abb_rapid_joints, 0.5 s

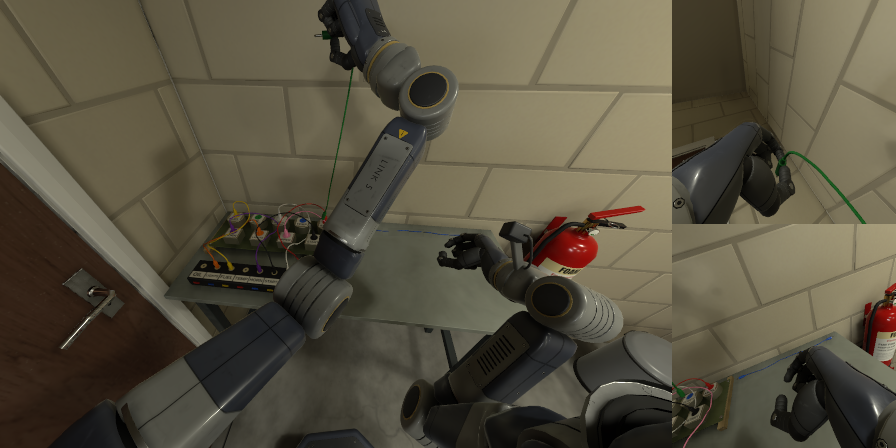R joints -4 21 42 136 24 -102 38, 438 -276 242, 56 56 -61, 70 -71 0, 10, tips 17 29 106, 18 65 108, 7 44 74, -10 40 66, -22 39 60. L joints -43 84 -8 52 -93 -69 39, 618 -39 612, 77 61 -20, -25 0 -97, 0, tips 18 -36 105, 19 -56 108, 7 -45 63, -10 -43 56, -22 -42 50. Torso joints 605. Base. Camera 117 -11 624, 75 -6 -66, -8 -100 0
T_ROB_R: MoveAbsJ [-4.5,21.3,42.2,136.4,23.7,-101.9,37.8], vmax, fine, tool0;
T_ROB_R: g_MoveTo 10.0;
T_ROB_R: Set_thumb [17.4,29.3,106.5];
T_ROB_R: Set_index [17.7,64.8,107.7];
T_ROB_R: Set_middle [6.5,43.8,74.5];
T_ROB_R: Set_ring [-9.6,40.0,66.2];
T_ROB_R: Set_little [-21.6,38.7,59.7];
T_ROB_L: MoveAbsJ [-42.8,83.8,-8.4,51.7,-92.9,-68.8,39.4], vmax, fine, tool0;
T_ROB_L: g_MoveTo 0.0;
T_ROB_L: Set_thumb [18.0,-36.0,105.1];
T_ROB_L: Set_index [18.7,-55.8,107.7];
T_ROB_L: Set_middle [6.5,-45.3,63.0];
T_ROB_L: Set_ring [-9.8,-42.7,55.7];
T_ROB_L: Set_little [-22.1,-42.0,50.4];
Set_torso [604.7];
Set_base [0.0,0.0,0.0];

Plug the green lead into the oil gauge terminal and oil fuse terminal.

T_ROB_R: MoveAbsJ [-5.2,21.4,41.5,136.0,22.4,-101.2,38.2], vmax, fine, tool0;
T_ROB_R: Set_thumb [16.9,29.4,106.6];
T_ROB_R: Set_index [17.1,64.9,107.7];
T_ROB_R: Set_middle [6.5,43.8,74.6];
T_ROB_R: Set_little [-21.4,38.8,59.8];
T_ROB_L: MoveAbsJ [-42.2,83.7,-8.1,51.4,-92.7,-68.4,39.8], vmax, fine, tool0;
T_ROB_L: Set_thumb [19.9,-51.0,97.2];
T_ROB_L: Set_index [22.6,-38.9,94.9];
T_ROB_L: Set_middle [6.5,-45.4,63.0];
T_ROB_L: Set_ring [-10.0,-42.1,56.2];
T_ROB_L: Set_little [-21.6,-41.6,50.7];
Set_base [-59.1,-14.2,-11.1];
